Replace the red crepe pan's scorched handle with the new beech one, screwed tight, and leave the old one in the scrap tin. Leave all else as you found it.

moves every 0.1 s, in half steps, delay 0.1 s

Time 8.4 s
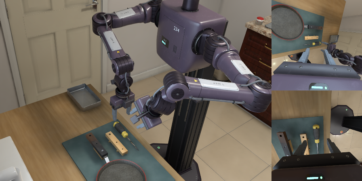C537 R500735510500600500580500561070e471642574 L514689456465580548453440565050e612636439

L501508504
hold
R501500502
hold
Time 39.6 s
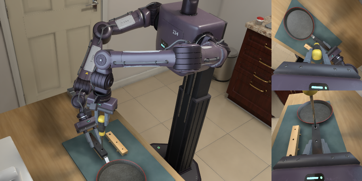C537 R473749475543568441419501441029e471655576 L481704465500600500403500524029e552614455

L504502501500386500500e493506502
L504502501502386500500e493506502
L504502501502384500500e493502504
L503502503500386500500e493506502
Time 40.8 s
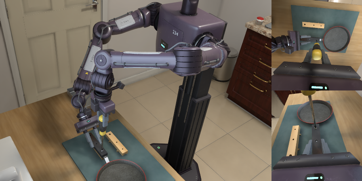C537 R473749475543568441419501441029e471655576 L481704465500600500561500420029e553616454

L503492503500592500500e493470519
L504498501500610500500e492484515
L502498500500612500500
L500498500500612500500
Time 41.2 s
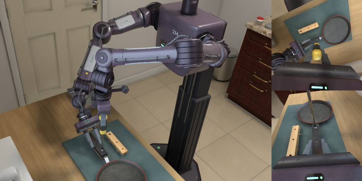C537 R473749475543568441419501441029e471655576 L481702465500600500508500400029e553610456

L500498500500612500500
L500498502500614502500e492494508
L501498502500614502500e493504502
L501498502498612500500e491506504
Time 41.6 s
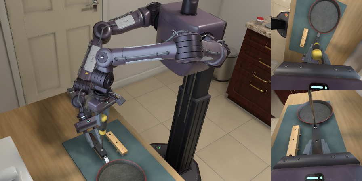C537 R473749475543568441419501441029e471655576 L481702465500600500429500430029e553607458

L501498502498612500500
L500498502500614500500e491506504
L501498502500614500500
L501498502500614500500e493504504
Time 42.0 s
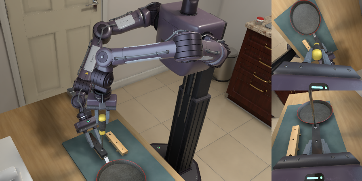C537 R473749475543568441419501441029e471655576 L481702465500600500400500509029e552607459

L501496504500614500500e492510500
L501498502500612500500
L501500502500612500500e493502504
L501498504500614500500e494510500
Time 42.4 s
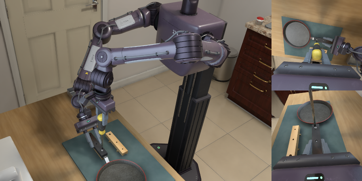C537 R473749475543568441419501441029e471655576 L481702465500600500443500582029e552607459

L503498505500614500500
L503498503500612500500e495502503
L503496503500614500500e496504501
L503498503500614500500e494506500
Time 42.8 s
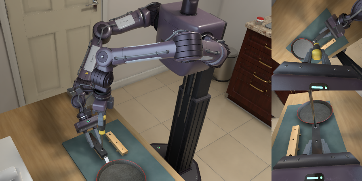C537 R473749475543568441419501441029e471655576 L481702466500600500526500596029e552607459

L503498505500604500500
L503500503500564500500
L503498503500522500500
hold
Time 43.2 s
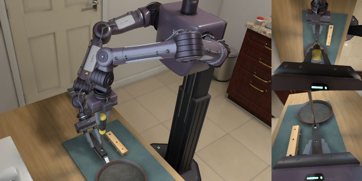C537 R473749475543568441419501441029e471655576 L481702466500600500583500556029e553606459

L501498502500500500500
hold
L502506500
L502512500500492500500
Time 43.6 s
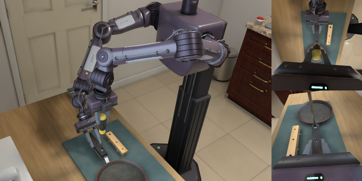C537 R473749475543568441419501441029e471655576 L481702466500600500584500554029e552606459

L502510500500452500500
L501502502500408500500
L501502502500390500500
L502502500500386500500
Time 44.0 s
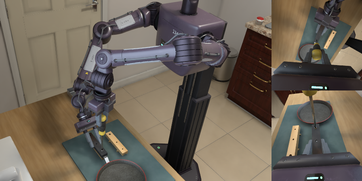C537 R473749475543568441419501441029e471655576 L481704466500600500550500586029e552609457

L502502499500386500500
L502502499500386500500e494516499
L502502500500386500500e493508502
L502502500500386500500e493502504
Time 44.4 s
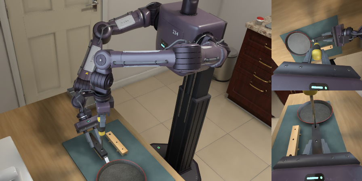C537 R473749475543568441419501441029e471655576 L480704465500600500466500594029e552614455

L504502501500384500500e493502504
L504502501500386500500e493504504
L504502501500386500500e493506502
L504502501500386500500e491508502
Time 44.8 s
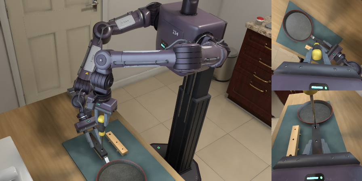C537 R473749475543568441419501441029e471655576 L481704465500600500406500534029e552614455

L504502501500386500500e493502504
L504502501500386500500e493504504
L503502503500386500500e493502504
L503502503500384500500
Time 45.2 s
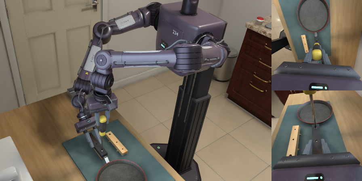C537 R473749475543568441419501441029e471655576 L481704465500600500413500450029e553614455

L503502503500386500500e493506502
L503502503500386500500e492500506
L503502505500386500500e493502504
L503502505500386500500e493500504
